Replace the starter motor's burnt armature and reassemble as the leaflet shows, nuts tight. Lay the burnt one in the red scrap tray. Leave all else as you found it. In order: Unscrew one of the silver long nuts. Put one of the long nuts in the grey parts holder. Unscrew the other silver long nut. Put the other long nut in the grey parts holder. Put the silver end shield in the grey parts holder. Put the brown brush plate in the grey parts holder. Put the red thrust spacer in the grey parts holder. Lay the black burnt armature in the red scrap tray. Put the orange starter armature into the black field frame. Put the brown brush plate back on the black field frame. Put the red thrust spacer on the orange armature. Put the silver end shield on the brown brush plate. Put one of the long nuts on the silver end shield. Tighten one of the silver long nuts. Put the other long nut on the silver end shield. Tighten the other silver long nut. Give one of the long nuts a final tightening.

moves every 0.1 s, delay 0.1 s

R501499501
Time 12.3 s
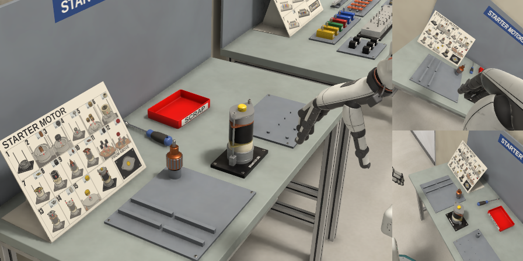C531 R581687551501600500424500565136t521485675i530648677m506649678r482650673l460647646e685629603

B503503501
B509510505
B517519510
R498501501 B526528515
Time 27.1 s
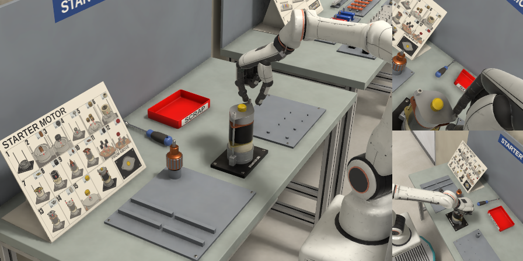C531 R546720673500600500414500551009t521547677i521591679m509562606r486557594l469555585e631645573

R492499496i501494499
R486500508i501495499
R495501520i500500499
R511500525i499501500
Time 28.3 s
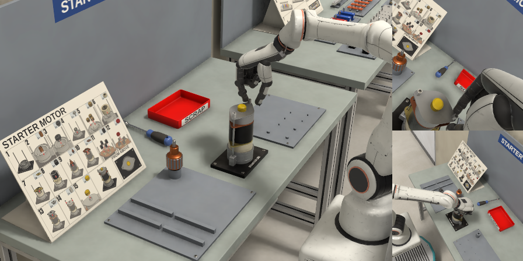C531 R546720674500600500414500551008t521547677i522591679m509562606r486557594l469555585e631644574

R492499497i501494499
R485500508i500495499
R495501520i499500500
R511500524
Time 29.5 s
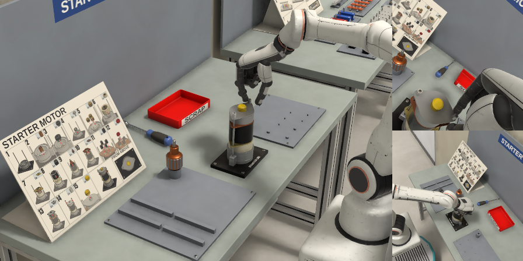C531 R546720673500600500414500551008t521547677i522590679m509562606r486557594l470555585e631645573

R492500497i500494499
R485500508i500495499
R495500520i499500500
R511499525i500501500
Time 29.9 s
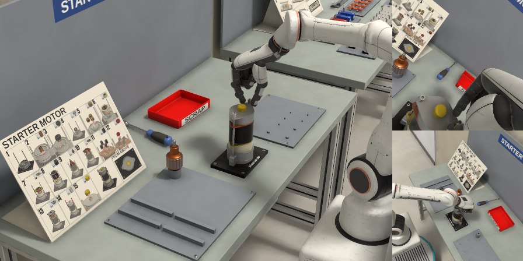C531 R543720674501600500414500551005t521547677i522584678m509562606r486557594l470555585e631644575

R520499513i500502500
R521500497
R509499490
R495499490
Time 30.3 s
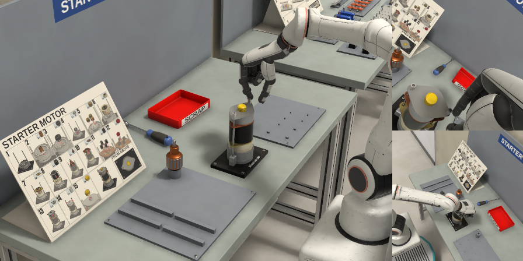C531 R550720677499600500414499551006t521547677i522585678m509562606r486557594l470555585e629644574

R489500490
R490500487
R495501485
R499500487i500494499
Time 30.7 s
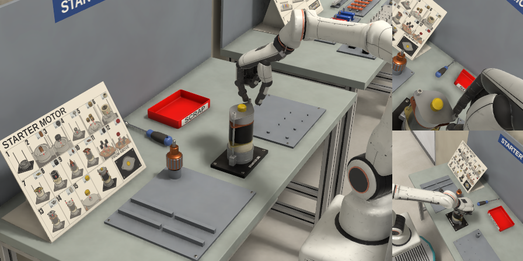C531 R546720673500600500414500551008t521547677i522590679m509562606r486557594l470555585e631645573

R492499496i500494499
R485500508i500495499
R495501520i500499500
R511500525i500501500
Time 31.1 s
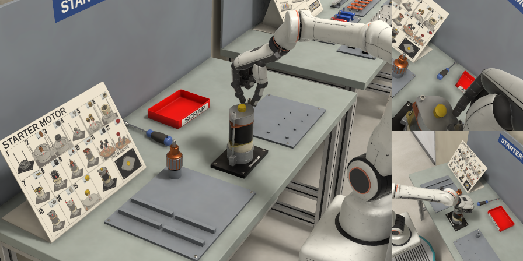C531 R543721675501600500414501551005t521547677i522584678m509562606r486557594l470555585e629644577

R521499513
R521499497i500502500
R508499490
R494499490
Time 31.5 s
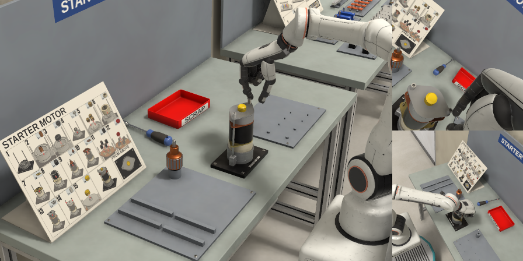C531 R550720677499600500414499551006t521547677i522585678m509562606r486557594l470555585e629644574

R489500490
R491500487i500499500
R496500485
R499500488i501494499
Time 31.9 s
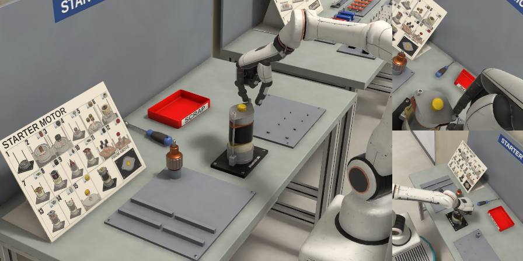C531 R547720673500600500414500551008t521547677i521591679m509562606r486557594l470555585e631645573

R491500497i501493499
R485500508i500494499
R495500519i500499500
R510500525i499502500
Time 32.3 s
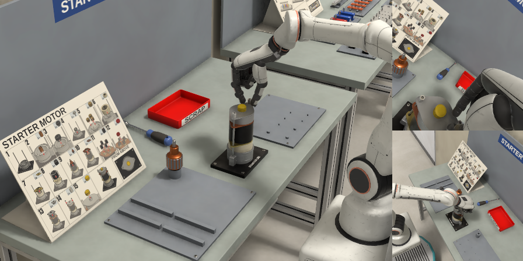C531 R543720674501600500414501551005t521547677i522584678m509562606r486557594l470555585e631644576

R511499518i500503500
hold
hold
hold
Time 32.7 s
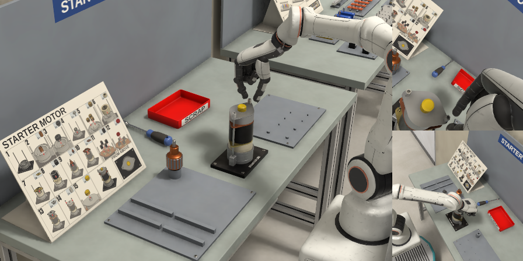C531 R546720680500600500414500551006t521547677i522586678m509562606r486557594l470555585e627643579

R510500495
R518500491
R509499490
R495499491
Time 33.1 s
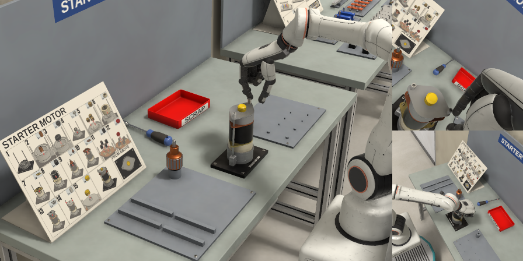C531 R550720677499600500414499551006t521547677i522586678m509562606r486557594l470555585e630644574

R489500491
R490500488i500499500
R495500485
R499500487i500494499
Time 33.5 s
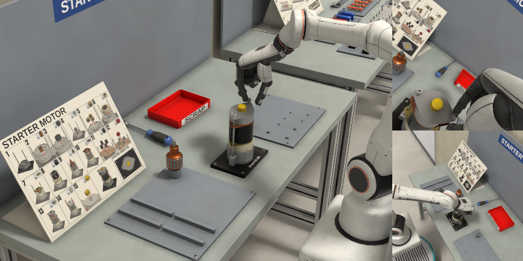C531 R546720673500600500414500551008t521547677i521591679m509562606r486557594l470555585e631645573

R492500496i501493499
R485500508
R495500520i500499500
R511500525i499502500
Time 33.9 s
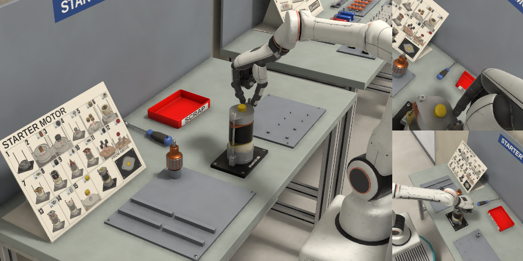C531 R543720675501600500414501551005t521547677i522584678m509562606r486557594l470555585e629644577

R521499513
R521500497i500502500
R508499490
R494499490
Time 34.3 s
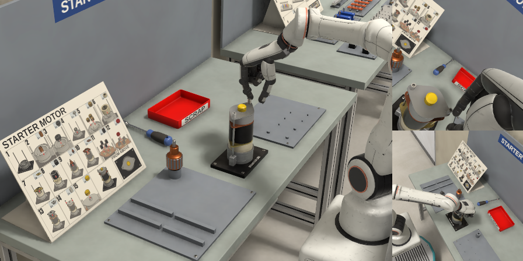C531 R550720677499600500414499551006t521547677i522585678m509562606r486557594l470555585e629644574

R489500491
R491500488
R496500485
R498500487i501494499
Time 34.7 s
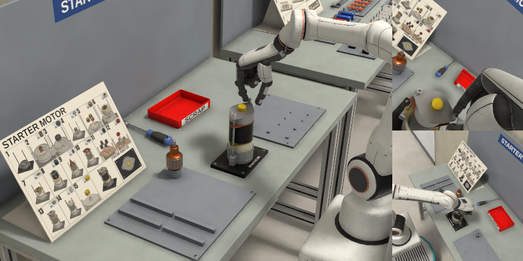C531 R547720674500600500414500551008t521547677i522591679m509562606r486557594l470555585e631644574

R491500496i500493499
R486500508i500495499
R496500519i499500500
R511499524i500502500
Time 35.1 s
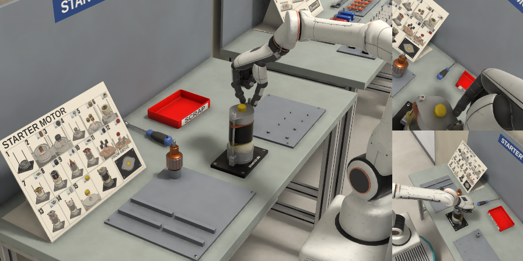C531 R543721675501600500414501551005t521547677i522584678m509562606r486557594l470555585e629644577

R520499513
R520500498
R509499490
R495499490
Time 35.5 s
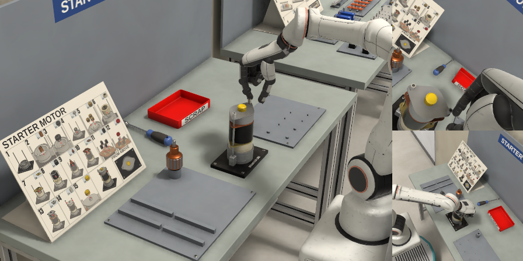C531 R550720678500600500414500551005t521547677i522585678m509562606r486557594l470555585e629644576

R490500491
R490500488
R495500485
R498500486i501494499
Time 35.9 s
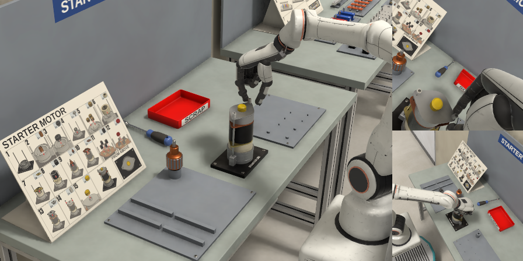C531 R547720674500600500414500551008t521547677i522591679m509562606r486557594l470555585e631644574

R492500496
R486500508i500495499
R495500520i499500500
R510500524
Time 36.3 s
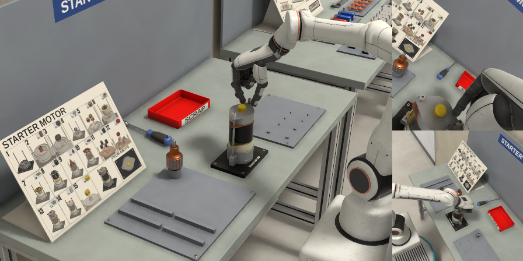C531 R543720674500600500414500551005t521547677i522584678m509562606r486557594l470555585e631644575

R520500513i500502500
R521499497
R509498490
R494499491
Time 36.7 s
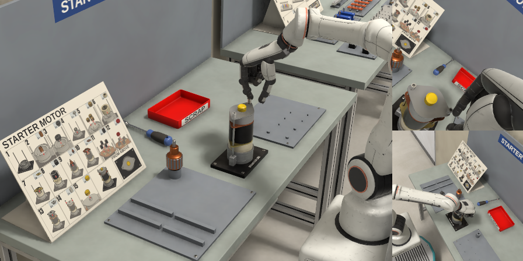C531 R550720677499600500414499551006t521547677i522585678m509562606r486557594l470555585e629644574

R489501491
R490501487
R496500485
R499500487i500495499
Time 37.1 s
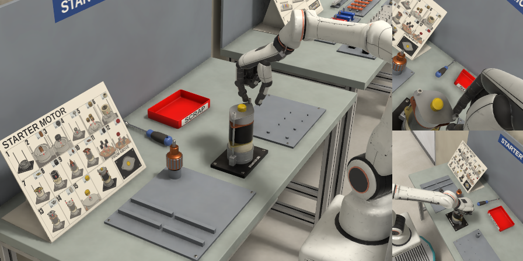C531 R547720673500600500414500551008t521547677i522590679m509562606r486557594l470555585e631645573

R492499496i500494499
R485500508i500495499
R495500520i500499500
R511500525i500501500
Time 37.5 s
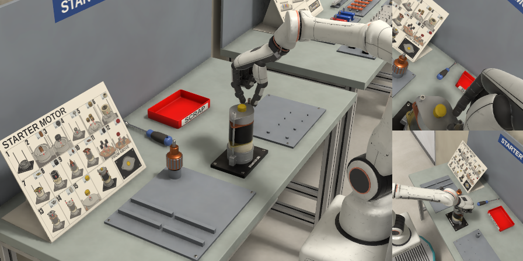C531 R543720674501600500414500551005t521547677i522584678m509562606r486557594l470555585e631644575

R520499513
R521500497
R509499490
R495499490
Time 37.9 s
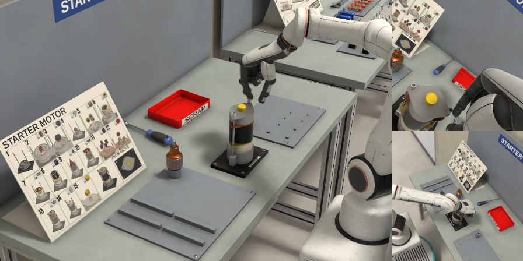C531 R550720677499600500414499551005t521547677i522585678m509562606r486557594l470555585e629644574

R489500491
R490500487
R495500485
R498500487i501494499
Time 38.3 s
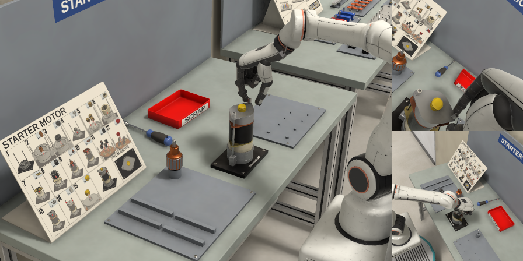C531 R547720674500600500414500551008t521547677i521591679m509562606r486557594l470555585e631644574

R492500496
R486500507i500495499
R495500520i499500500
R509499526
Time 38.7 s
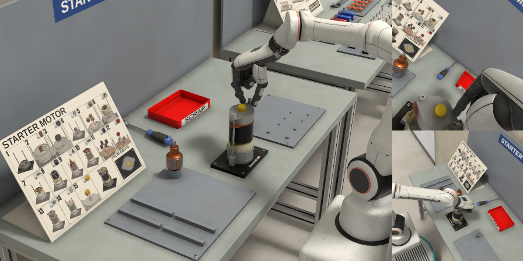C531 R543721675501600500414501551005t521547677i522584678m509562606r486557594l470555585e629644577

R511499518i500502500
hold
hold
hold
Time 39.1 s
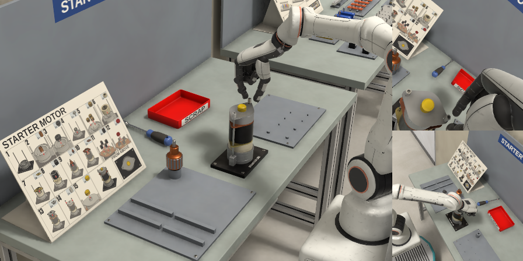C531 R546720680500600500414500551006t521547677i522585678m509562606r486557594l470555585e627643579

R510500495
R517500491
R509499490
R495499491
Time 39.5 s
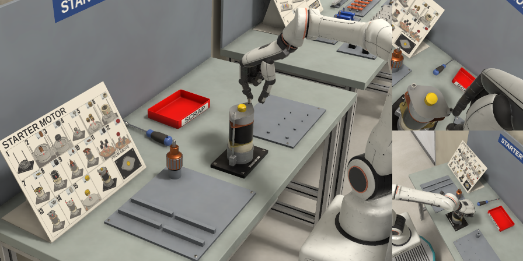C531 R550720677499600500414499551006t521547677i522586678m509562606r486557594l470555585e630644574

R489500491
R490500488
R495500485
R499500487i500494499
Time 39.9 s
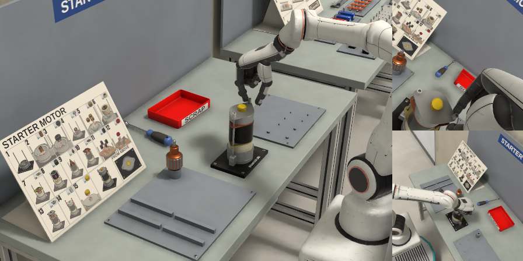C531 R546720673500600500414500551008t521547677i522590679m509562606r486557594l470555585e631645573

R492500496i500494499
R485500508i500495499
R495500520i500499500
R511500524i500501500
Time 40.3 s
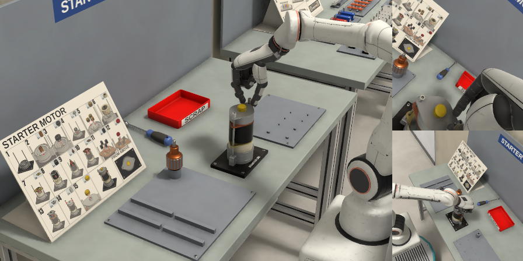C531 R543720674501600500414500551005t521547677i522584678m509562606r486557594l470555585e631644575

R520499512i500502500
R521499498
R509499491
R495500490
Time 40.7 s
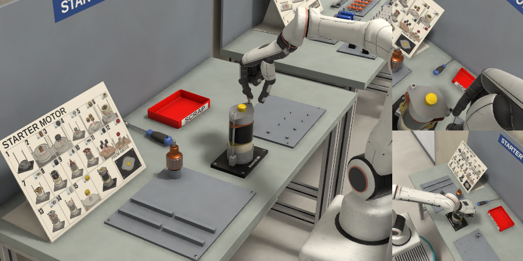C531 R550720678500600500414500551006t521547677i522585678m509562606r486557594l470555585e629644576

R489500490
R490500487
R495500485
R499500487i500495499
